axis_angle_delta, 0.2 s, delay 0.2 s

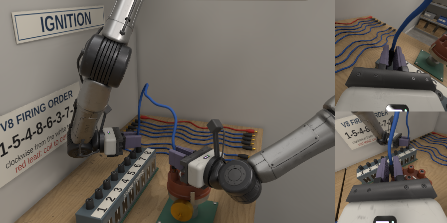R -199 121 191, 49 87 -2, 87 -49 0, 15. L -9 292 127, 51 -86 -9, -86 -51 0, 14. Base. Camera -857 -17 560, 91 22 -35, 24 -97 0

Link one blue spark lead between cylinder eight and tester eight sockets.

right position: 0.0 -0.5 -1.4; rotation: -0.82 0.56 0.11 2.4; gripper: 0.0
left position: -0.1 0.1 -0.1; rotation: 0.79 0.61 0.07 0.4; gripper: 0.0
base: 0.0 0.0 0.0
